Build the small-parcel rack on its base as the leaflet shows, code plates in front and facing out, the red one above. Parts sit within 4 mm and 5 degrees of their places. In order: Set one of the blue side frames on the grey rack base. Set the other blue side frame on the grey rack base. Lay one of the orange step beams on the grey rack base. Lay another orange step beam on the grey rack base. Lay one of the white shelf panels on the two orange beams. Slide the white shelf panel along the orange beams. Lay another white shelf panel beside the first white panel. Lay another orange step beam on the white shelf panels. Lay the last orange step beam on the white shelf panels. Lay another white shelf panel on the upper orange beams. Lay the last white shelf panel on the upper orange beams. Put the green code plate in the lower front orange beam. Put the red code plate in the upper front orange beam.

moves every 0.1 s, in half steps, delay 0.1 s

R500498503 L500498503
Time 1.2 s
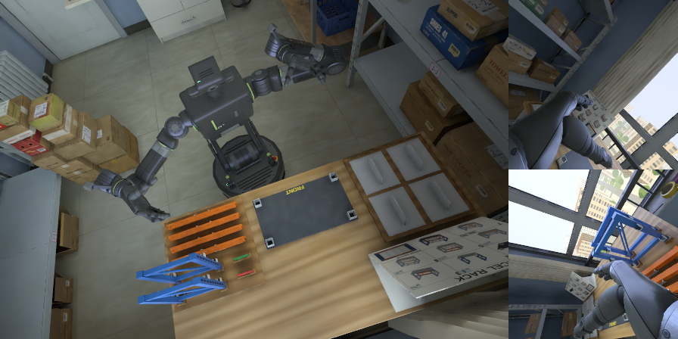C562 R388681322598483511517540410096t515488623i521606624m504606625r487607622l472604602e314751367 L509671415494510401402517508096t515512623i521394624m504394625r487393622l472396602e545719484

R499494504 L499494504
R498484506e491484508 L498486506e498492493
R498472506498500499500e487468515 L496474507498500499500e497484492
R496460507e486456519 L496464507e495476496
R498456506e488448519 L498456506e494468500
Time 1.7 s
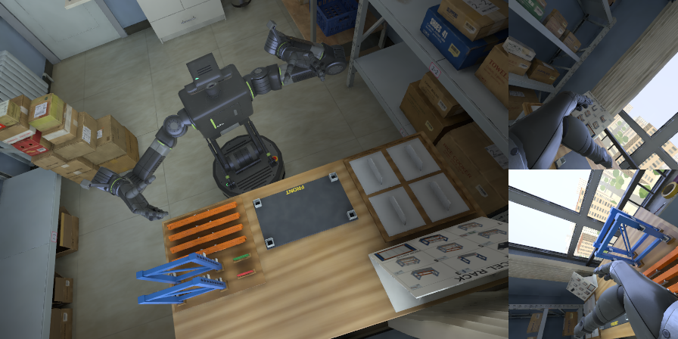C562 R388677323598482511518539410096t515488623i521606624m504606625r487607622l472604602e313747368 L509667416494509401402517508096t515512623i521394624m504394625r487393622l472396602e545717482

R499448504e490440518 L499450504e493462499
R500442503e492434515 L500442503e491456495
R500442503e494436513 L500442503e491456498
R500444503e495440512 L500444503e492456501
R500450503e496446510 L500452503e492462503
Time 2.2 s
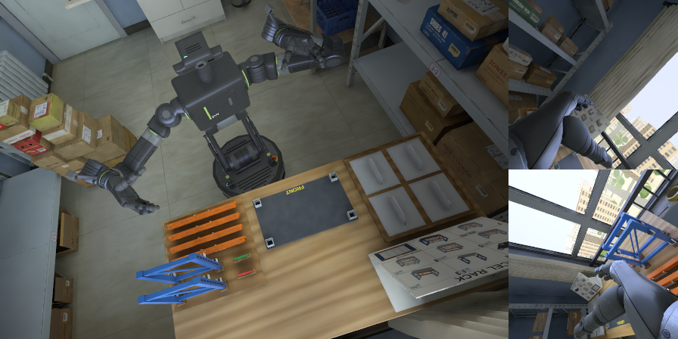C562 R387663324598482511518539410096t515488623i521606624m504606625r487607622l472604602e310732372 L508654417494509401402517508096t515512623i521394624m504394625r487393622l472396602e543707482

R500456500e496452510 L502458501e493466505
R500460500e496454510 L502460501e495468506
R502460501e496456510 L500460500e493468505
R502456501e498454509 L500456500e493464502
R500456500e498454509 L500458500e493466502
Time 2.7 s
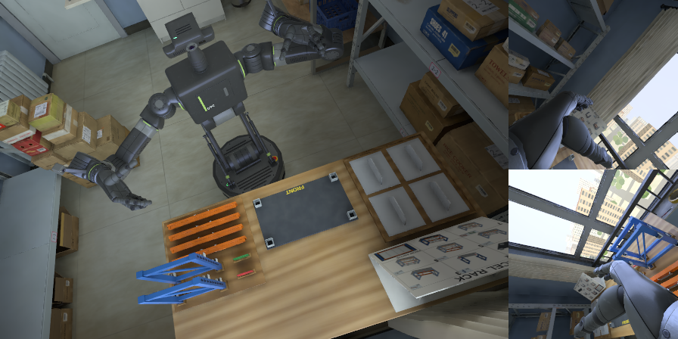C562 R387653324598482511518539410096t515488623i521606624m504606625r487607622l472604602e310719375 L508643417494509401402517508096t515512623i521394624m504394625r487393622l472396602e541698483

R500456500e499452507 L502456501e493464499
R503458500e498452509 L502456501e494466500
R503458500e498452509 L502456501e494464500
R501456498e499452507 L501456498e493464499
R501454498e499450507 L501456498e494462498
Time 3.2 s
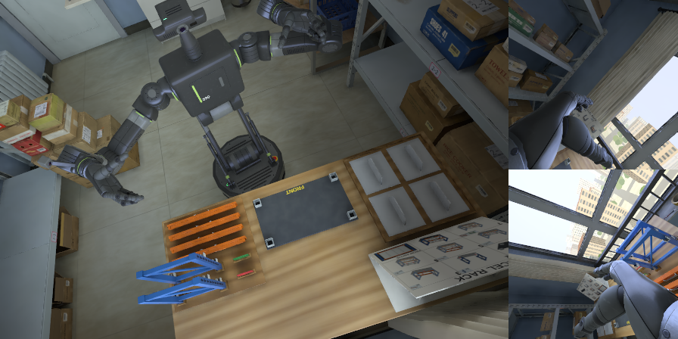C562 R388642324598482511518539410096t515488623i521606624m504606625r487607622l472604602e309707377 L508632416494509401402517508096t515512623i521394624m504394625r487393622l472396602e539688483

R501452498e498448506 L501454498e494462495
R502454501e498452506 L503456500e495464493
R502458501e499456504 L503458500e495466493
R503464500e499458504 L503462500e495468493
R501466498e498460506 L500466500e495472493
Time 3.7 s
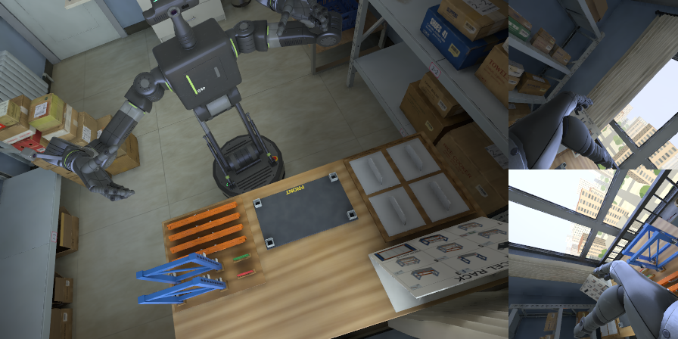C562 R388631323598482511518539410096t515488623i521606624m504606625r487607622l472604602e309695378 L509621416494509401402517508096t515512623i521394624m504394625r487393622l472396602e538679482

R500460500e499456504 L500460500e495468488
R500458500e499454504 L501460498e495468485
R503464500502500501500e495456506 L503464500502500501500e495472485
R503472500e492460509 L503472500e495478488
R502480501e493474508 L502480501e495488485
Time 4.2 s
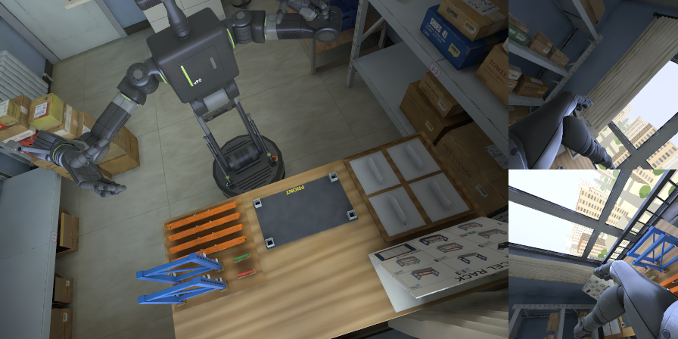C562 R388622323598482511517540410096t515488623i521606624m504606625r487607622l472604602e308684380 L509612415494510401402517508096t515512623i521394624m504394625r487393622l472396602e537672479

Re496488505 Le496500480
hold
hold
hold
hold
hold
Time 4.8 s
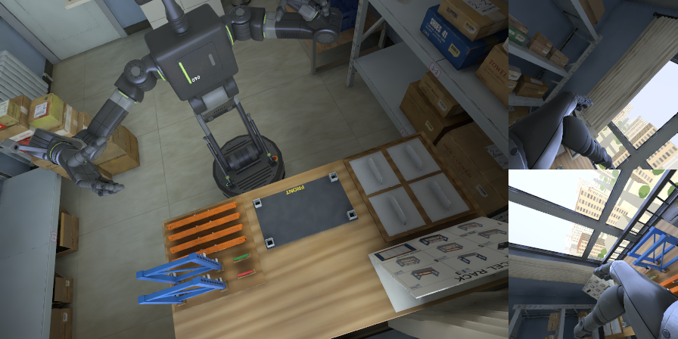C562 R388621323598483511517540410096t515488623i521606624m504606625r487607622l472604602e307681380 L509610415494510401402517508096t515512623i521394624m504394625r487393622l472396602e536671476

L502498501 B504502502
B514509508
B527517515
B536523520
B538524520
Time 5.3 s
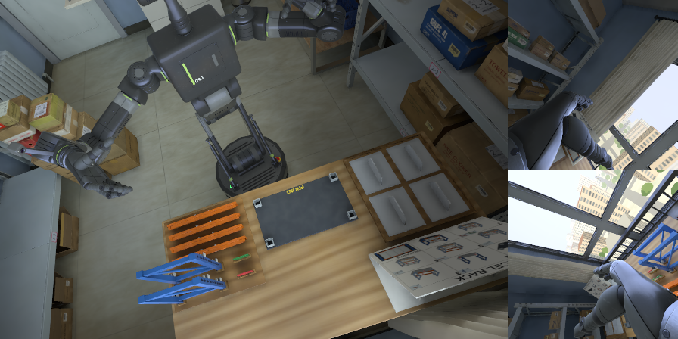C562 R398620319597482514520540410096t515488623i521606624m504606625r487607622l472604602e316680375 L516609415497509400402517505096t515512623i521394624m504394625r487393622l472396602e541671476

B532520517
B519512510
hold
hold
hold
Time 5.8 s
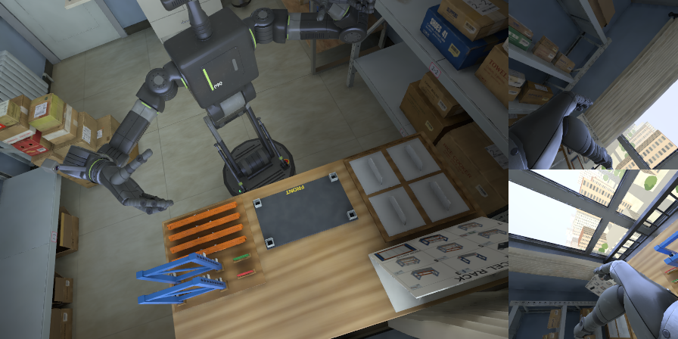C562 R420620311597483518524540412096t515488623i521606624m504606625r487607622l472604602e334681363 L534611412501510400401516501096t515512623i521394624m504394625r487393622l472396602e555670474

hold
hold
hold
hold
hold
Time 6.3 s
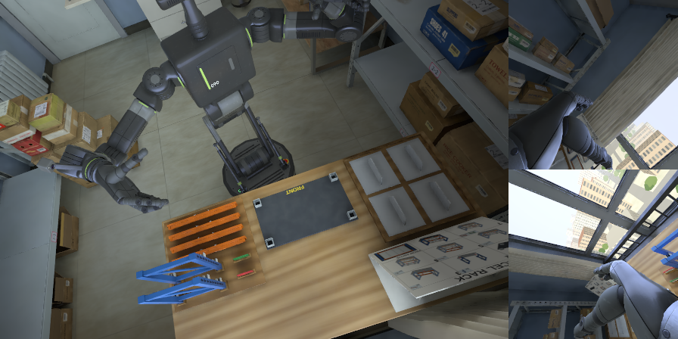C562 R419621310597483518524540412096t515488623i521606624m504606625r487607622l472604602e334681363 L533611411501510401401516501096t515512623i521394624m504394625r487393622l472396602e554671474

hold
hold
hold
hold
Li501500500r500508501l500501501
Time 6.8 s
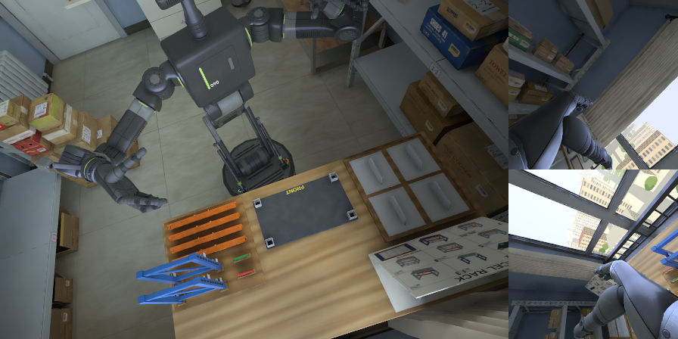C562 R418621311597483518524540412096t515488623i521606624m504606625r487607622l472604602e334681363 L532610412501510401401517501096t515512623i521394624m504394625r487393622l472396602e554671474

Li502500500m501500500r500538496l502520507
Lm502500500r502562471l505552498
Li502500500r503551451l507561471
Lr503523453l505538452
Ll502511465
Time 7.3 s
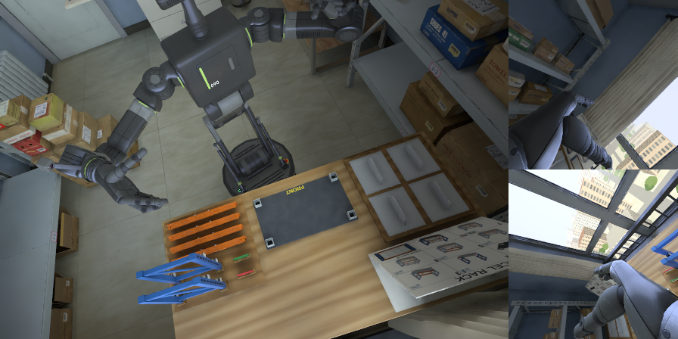C562 R418621311597483518524540412096t515488623i521606624m504606625r487607622l472604602e334681363 L532610412501510401401517501096t515512623i524395624m506394625r490459582l478459587e554671474

Ll500499484
Lr500500498
Lr500500499
Ri501500500r500492501l500499501 Ll500500499
Ri502500500m501500500r500462496l502480507
Rm502500500r502438471l505448498
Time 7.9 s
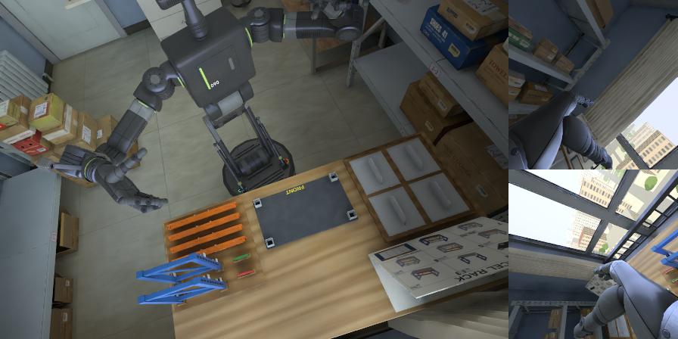C562 R418621311597483518524540412096t515488623i521606624m504606625r487604622l472604602e334681363 L532610412501510401401517501096t515512623i524395624m506394625r490460566l479461560e554671474

Ri502500500m502500500r503449450l507439471
Rr503477453l505462452
Rl502489465
Rr500500492l500501484
hold
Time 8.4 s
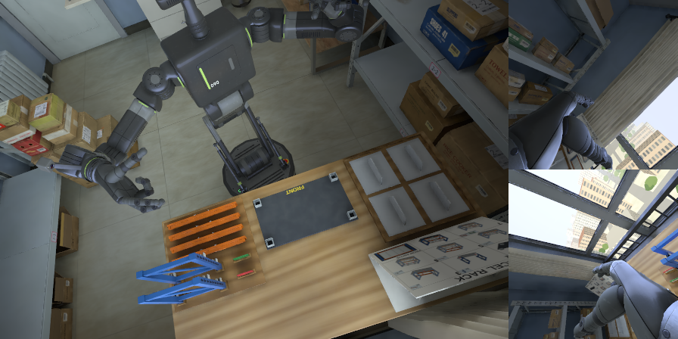C562 R418621311597483518524540412096t515488623i524605624m506606625r490540569l479538565e334681363 L532610412501510401401517501096t515512623i524395624m506394625r490460566l478461560e554671474

R502498501503498497500t500505501i500491501m500494500r500500499l500500497 L503504503501502498500t500495501i500509501m500506500
R500500500508496494500t500511501i500486501m500489500 L504510501507506495500t500489501i500514501m500511500e503506530
R501506496518492489500t500512501i500487500m500488500 L508524499515512489500t500489501i500513500m500512500e505518549
R501514490528486480500t500513500i500489500m500488500 L512542495524518481500t500488500i500511500m500512500e503532561
R503524481538482472500t500512500i500488500m500488500 L516560490531526471500t500488500i500512500m500512500e498550575
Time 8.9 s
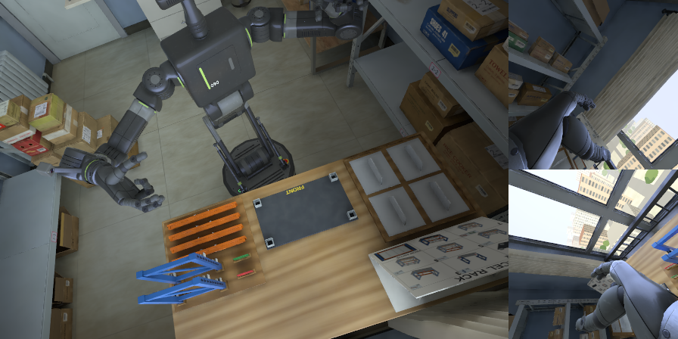C562 R418621310595477520528544415081t515498624i524591625m506596625r490540566l478539559e334682363 L533613411497515401402520506081t515502624i524409625m506404625r490460566l478461560e555672479

R503528476546480466500t500513500i500488500m500488500 L519574485536532462500t500488500i500512500m500512500
R504528474551480463500t500512500i500488500m500488500 L521582482537534458500t500488500i500512500m500512500
R501528474554480460500t500511500i500495500m500488500 L520586480534534455500t500489500i500512500m500512500
R501528474553482458500t500509500i500495500m500495500 L518590479529534451500t500490500i500507500m500512500
R501526474553484458500t500502500m500495500 L516594482525532447500t500490500i500506500m500507500
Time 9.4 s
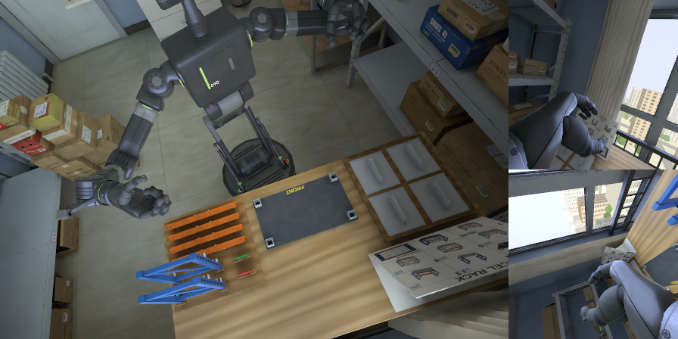C562 R418626304579442518557560444043t515517624i524574625m506576625r490540566l478539559e340693362 L537633408482547413419543540043t515484624i524428626m506424625r490460566l478461560e553685499

R501524474554486457500t500503500 L516598485522532442500t500492500m500505500e473556540
R500522476554488457500t500505499i499497499m500496499r500500499 L514600491520530441500t500497500m500503500e471558536
R500522476553488458500t500501500i500499500m500499500r499500500 L511602496516528439500t500499500i500502500e467558535
R500522476554490460500t500499500 L507602504514526438500t500493498i499505499m500504499r500500498l501500498e463560539
R498520475556490461500t500499500 L505602512513526437500t500498500i499500500m501501500r499500500l501500500
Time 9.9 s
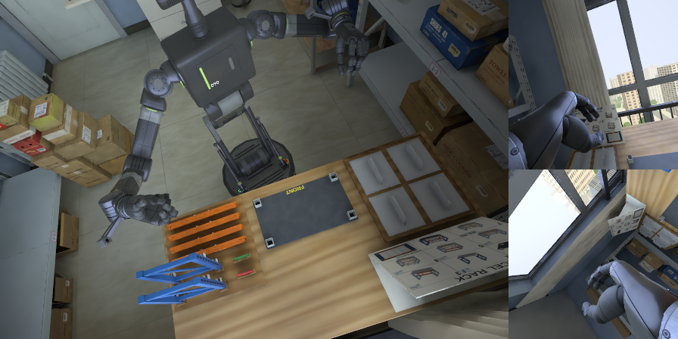C562 R417632296551414491583551480032t515524624i523570625m506571625r490540566l478539559e347706365 L541659405490569428461564567026t515474624i524434626m506433625r490460566l478461560e546699509

R498518475557490462500 L503600518511524435500i500498500
R500518473559490464500r501500500 L502598525511524435500m500499500r500500501l500500501
R498520472559490466500 L501596530513524437500t500501500
R497518470560488468500 L500594537514524438500
R496518468560488471500 L498592541514526438500
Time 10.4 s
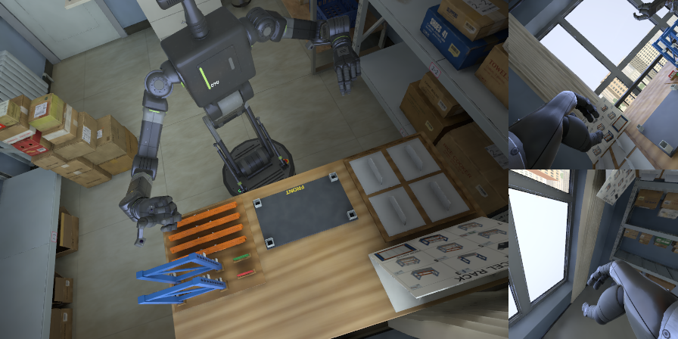C562 R416637288524417450597524508033t515523624i524571625m506571625r490540566l478539559e349712369 L543685410516574435514564576024t515472624i524433625m506434625r490460566l479461560e534711521

R498518466563488473500 L499590547517528438500
R498518463564490476500 L500588551519530439500
R499522459564494479500 L502582555519532442500
R500528455564500482500 L505576558519536448500
R495536448563508483500 L505570558521538455500
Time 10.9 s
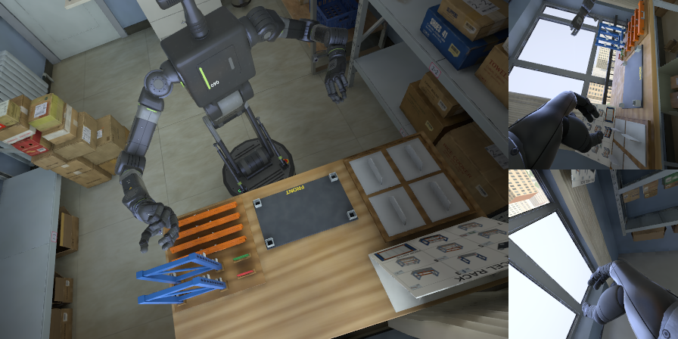C562 R415644277514450414597491521033t515523624i524571625m506571625r490540566l478539559e338700367 L544708422539568437559534573024t515473624i524433625m506434625r490460566l479461560e520716534

R488544441564514484500e475400483 L506560553520538462500
R486552437564520484500e496416480 L506548545515532471500
R486558437564528484500e513428477 L506532532512524481500
R486556443559534485500e529450473 L504518520506514490500
R491550452554540487500 L502506507504506495500
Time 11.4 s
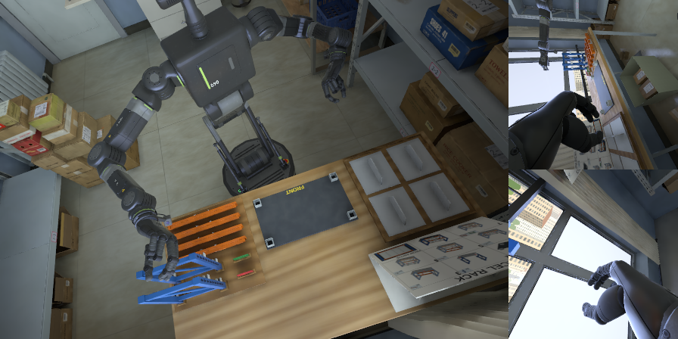C562 R411658262496502400595470496033t515523624i524571625m506571625r490540566l478539559e333678362 L545722435540564435584503554024t515473624i524433625m506434625r490460566l479461560e514714541

R495546463552544490500
R494540473549548493500
R493538481545552494500
R492534488542554497500
R491532495538556499500
